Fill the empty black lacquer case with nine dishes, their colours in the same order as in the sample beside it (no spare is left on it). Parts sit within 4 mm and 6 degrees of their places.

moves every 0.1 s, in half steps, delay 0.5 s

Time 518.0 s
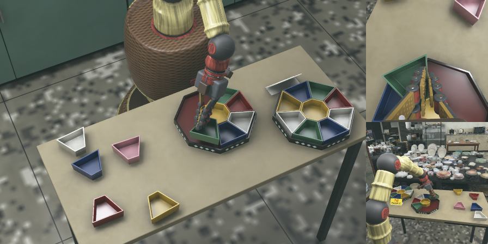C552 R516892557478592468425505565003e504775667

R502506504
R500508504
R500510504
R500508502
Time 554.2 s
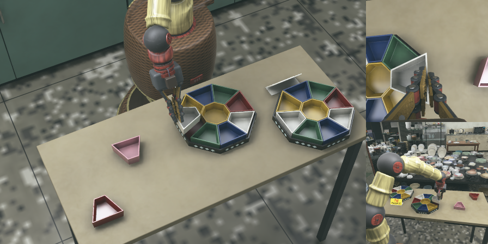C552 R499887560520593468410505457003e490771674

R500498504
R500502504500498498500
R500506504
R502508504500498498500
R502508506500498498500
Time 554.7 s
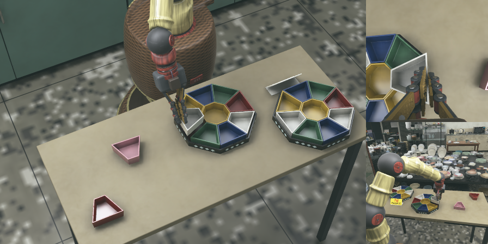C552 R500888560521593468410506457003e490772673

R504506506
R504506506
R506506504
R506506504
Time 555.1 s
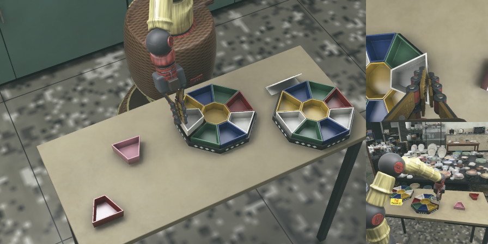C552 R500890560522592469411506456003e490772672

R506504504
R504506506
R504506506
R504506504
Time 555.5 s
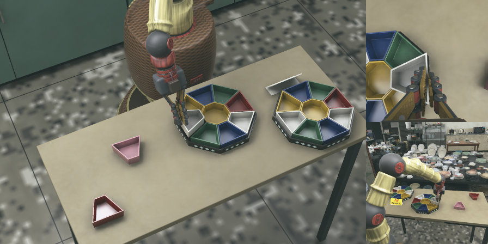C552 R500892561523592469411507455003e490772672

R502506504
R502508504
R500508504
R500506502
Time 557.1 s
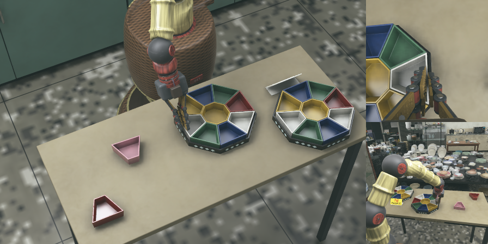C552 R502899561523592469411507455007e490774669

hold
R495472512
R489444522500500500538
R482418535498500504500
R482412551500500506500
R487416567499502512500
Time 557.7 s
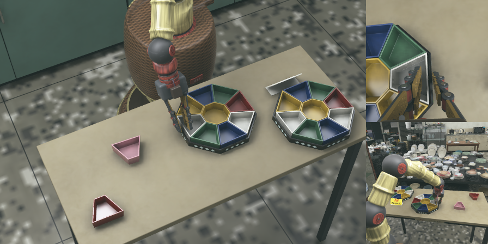C552 R502899561523592469411507455022e490774669

R494424580501502516500
R500432590501502516500
R502436594501502516500
R502442596501504516500
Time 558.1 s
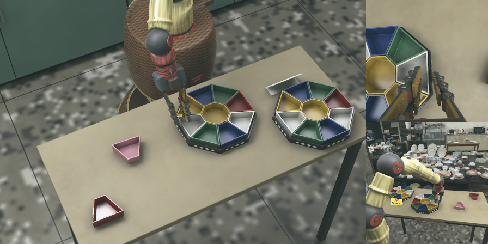C552 R500890565522592469411506455022e490771677

R504446592501504516500
R503456574501502512500
R502468554
R501484530504500502500
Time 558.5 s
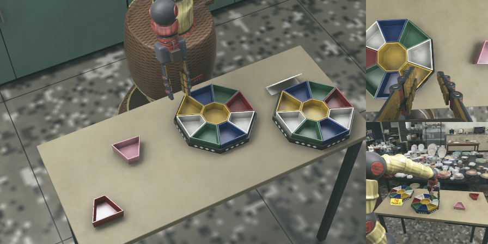C552 R498874580513594468410498456047e492766698

hold
hold
hold
hold
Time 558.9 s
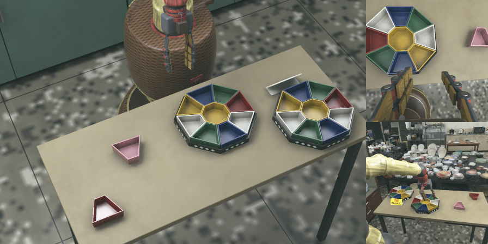C552 R499863598503594467410488458060e491765720

R498496502
hold
hold
hold
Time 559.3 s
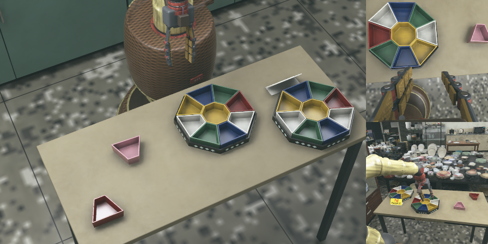C552 R499862601502595469410488458060e491765723

hold
hold
hold
hold
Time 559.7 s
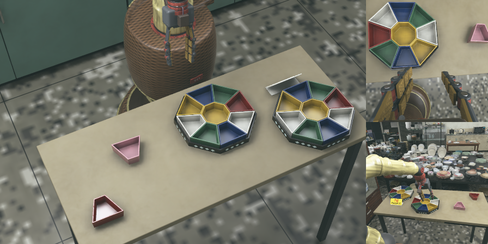C552 R499862602502595469410488458060e491765723

hold
hold
hold
hold
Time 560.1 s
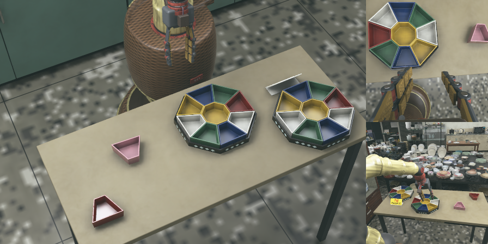C552 R499862602502595469410488458060e491765723

hold
hold
hold
hold
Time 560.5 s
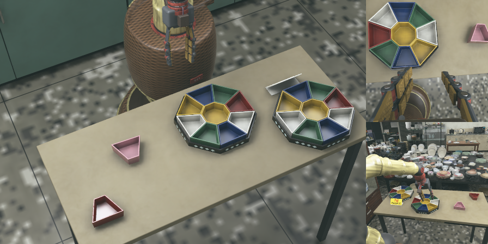C552 R499862602502595469410488458060e491765723

done
